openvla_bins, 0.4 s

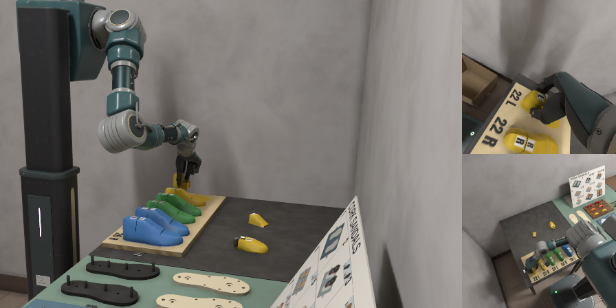R -176 94 1617, -18 96 23, 22 -19 96, 30, tips 15 23 124, 24 67 125, 6 69 125, -10 42 56, -22 41 51. Base. Camera 511, 4 -98 -21

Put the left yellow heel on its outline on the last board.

127 134 129 128 128 128 41 128 128 128 128 128 128 128 128 128 128 128 128 128 128 128 128 128 128
